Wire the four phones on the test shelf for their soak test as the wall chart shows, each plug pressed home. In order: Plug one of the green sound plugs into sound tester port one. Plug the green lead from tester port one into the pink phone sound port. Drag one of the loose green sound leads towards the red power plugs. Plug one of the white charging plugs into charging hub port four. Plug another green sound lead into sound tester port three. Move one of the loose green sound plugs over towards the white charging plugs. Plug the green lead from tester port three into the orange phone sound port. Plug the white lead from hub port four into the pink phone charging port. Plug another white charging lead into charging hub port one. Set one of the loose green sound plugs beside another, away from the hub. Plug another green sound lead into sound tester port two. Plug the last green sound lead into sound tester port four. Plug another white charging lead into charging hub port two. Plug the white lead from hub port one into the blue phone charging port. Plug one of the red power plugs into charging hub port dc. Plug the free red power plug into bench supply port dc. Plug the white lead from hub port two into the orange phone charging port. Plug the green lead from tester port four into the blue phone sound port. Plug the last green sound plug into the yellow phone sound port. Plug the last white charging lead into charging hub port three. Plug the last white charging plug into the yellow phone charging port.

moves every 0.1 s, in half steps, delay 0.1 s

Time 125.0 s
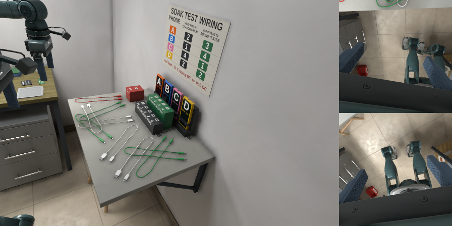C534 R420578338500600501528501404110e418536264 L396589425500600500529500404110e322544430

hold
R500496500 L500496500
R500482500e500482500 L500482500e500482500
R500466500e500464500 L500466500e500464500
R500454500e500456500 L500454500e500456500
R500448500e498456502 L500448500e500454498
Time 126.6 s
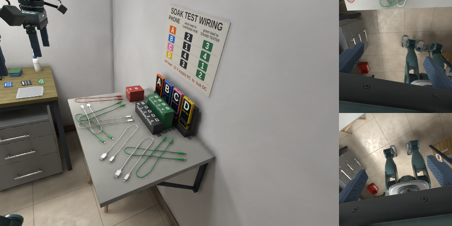C534 R420556338500600501528501404110e418514264 L396567425500600500529500404110e322522430

hold
B501501501
B507505504
B515510509
B524517515
B532523520
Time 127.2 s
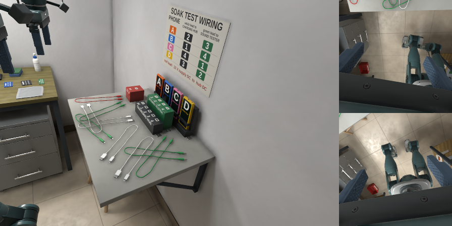C534 R422556343500600501530501405110e421514268 L397566430500600500531500405110e323522433

B539528524
B544531527
B547534529
B549536530
B549536531
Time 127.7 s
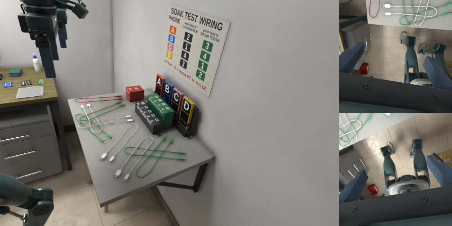C534 R436556375500600501539501408110e441514297 L402566459500600500540500408110e327522453

B548535530
B545533528
B541530525
B535525522
B528520518
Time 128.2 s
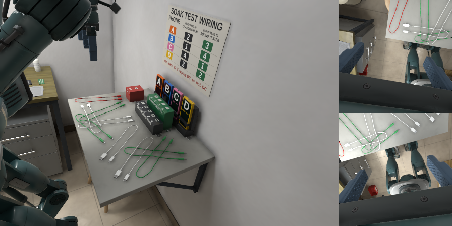C534 R446556410500600501549501413110e460514334 L403566490500600500550500413110e330522476

B520514513
B511508507
hold
hold
hold
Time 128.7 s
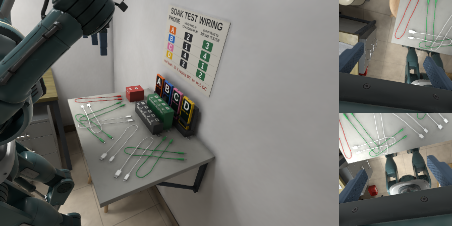C534 R448556421500600501552501414110e466514349 L403566499500600500553500415110e330522485

hold
hold
hold
L500500500500502498500
L504498502502506496500
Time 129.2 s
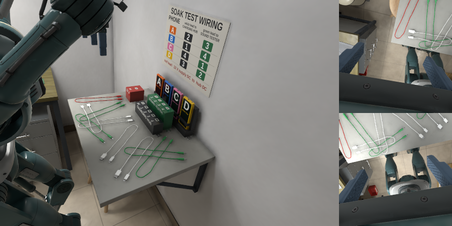C534 R448556421500600501552501414110e466514349 L403566499500600500552500415110e330522485

L505498507505510493500
L509496507507514491500
L511496509512520487500e486506498
L515494512514526483500e482508498
L519490514516530482500e480514500
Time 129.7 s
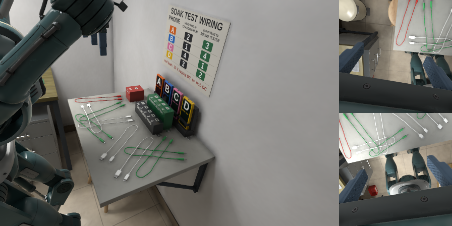C534 R448556421500600501552501414110e466514349 L405566501510599507540502408110e328524485

L522486515520534480500e480518502
L524482515525538477500e475522503
L528476515529542475500e473524503
L530468516535546474500e473528503
L535462514543550475500e473532505
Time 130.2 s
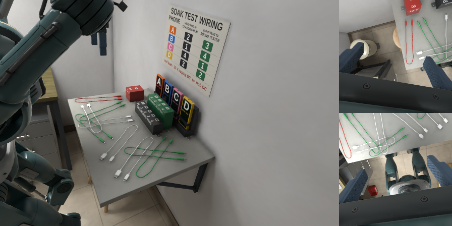C534 R448556421500600501552501414110e466514349 L412560505535591521507519402110e322529486

L537454510549552473500e475534505
L540442506556554470500e475538505
L540432503566554469500e475544507
L541420497576554468500e479548510
L541410491586552466500e483552512
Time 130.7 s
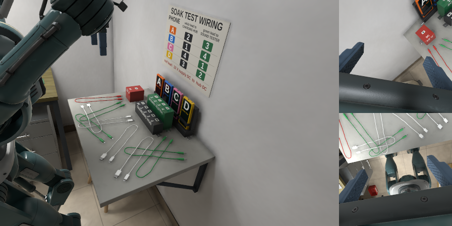C534 R448556421500600501552501414110e466514349 L423545507571560536475570433110e315539487

L538406486591544462500e486554513
L532412482589536462500e492552513
L529428479580530465500e497546512
L527448475572528466500e501540510
L526468467564526469500e507540513
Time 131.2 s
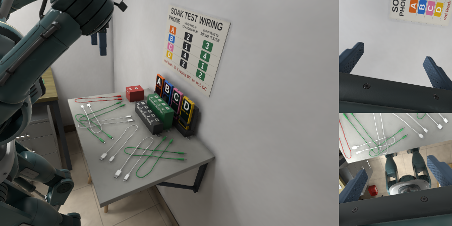C534 R448556421500600501552501414110e466514349 L432522502595502530494599513110e312552490

L523484454559528473500e507538513
L521500440561530477500
L515510421563534477500
L509520402565538477500
L499528385573540476500
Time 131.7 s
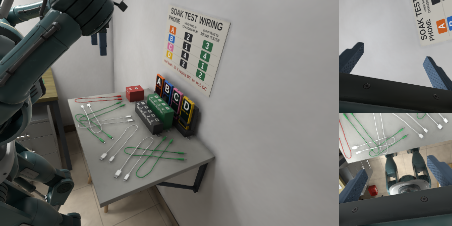C534 R448556421500600501552501414110e466514349 L438521485595470492528572563110e314561494

L486534372582544471500
L473538364590544466500
Re500500502 L465544369593544460500e538520520
L459548383594542456500e542510519
L451560382602546449500e548502522
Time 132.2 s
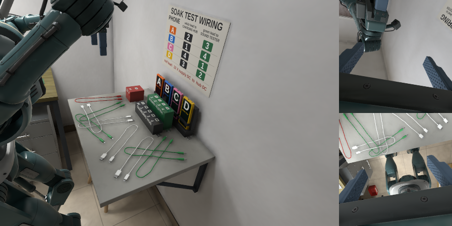C534 R448556421500600501552501414110e466514349 L433530452572474436567500575110e321568498

Re500496500 L456570406594542452500e546494519
Re496500500 L461576433587540458500e545488515
L465582454585540459500e545484513
L471586473583540463500e541480511
L475588491580540469500e537472508
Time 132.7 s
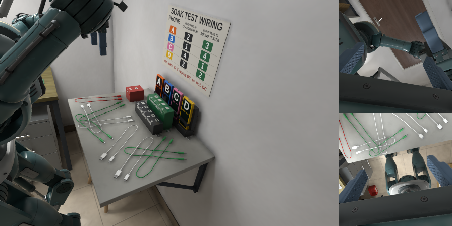C534 R448556421500600501552501414110e466513349 L421551431536523410567426509110e333566502

L479582508577540475500e540468506
L483574524573538478500e534466504
L488566537569536482500e528466501
L489556547566534487500e526464499
L492544553561530491500e525464497
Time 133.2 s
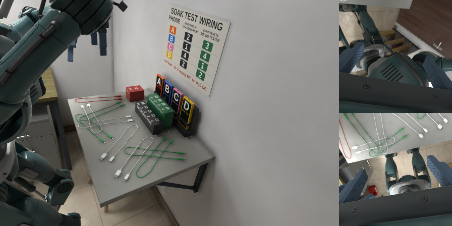C534 R448556421500600501552501414110e466514349 L416572436517574435539434436110e342558504

L495532558557526494500e519464496
L495522558553524496500e513466495
L496514556547520497500e513470493
L496508552542516501500e513472493
L497502546536514502500e509474493
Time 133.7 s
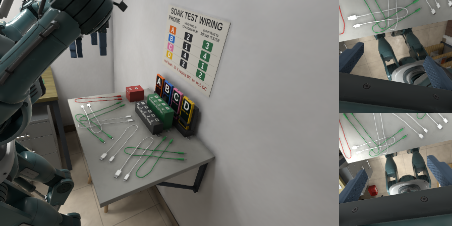C534 R448556421500600501552501414110e466513349 L415578452510596475518473405110e347549503

L495498540530512501500e505478493
L496496534526508503500e504484496
L497496526520506502500e504486496
L498498518512504501500
L499498510508502501500
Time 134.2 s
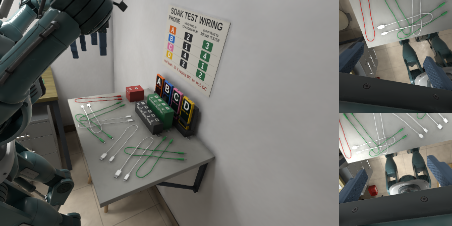C534 R448556421500600501552501414110e466514349 L414578462507600499510498400110e349544501

hold
hold
hold
hold
R507506491500498500460 L506510503500494504460
R515512476500496500460 L512522503499482508460
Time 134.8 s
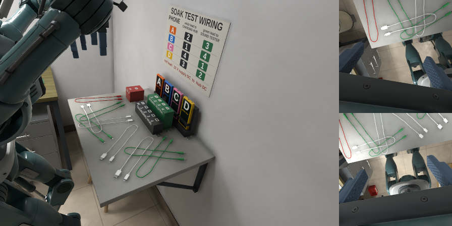C534 R448556421500600501552501414110e466514349 L414578462507600501510500400110e349543501

R528520451500490498460 L519532506497456512460
R536528430502486498460 L525540509494432513460e528496499
R540534414502482498460 L529550509492416515460e528498499
R545538406500480496460 L533556510490408515460e528506501
R545538406500480498460 L535560512486404513468e522514504
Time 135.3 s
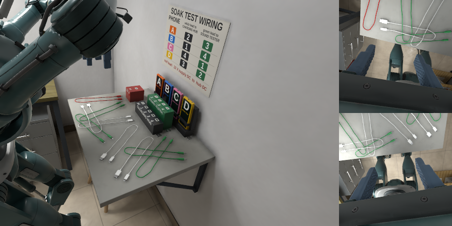C534 R457564403501600503562501422066e473518333 L421589465495600496561500421068e356543501

R545538406500480498460 L537562512485404510500e515520506
R545538406502480498460 L537562512483404508500e505524507
R545538408502480498500 L537562512481404504500e495528507
R539532420500478498500 L537560512482404500500e485530508
R532526435500478496500 L537560514482404498500e479528508
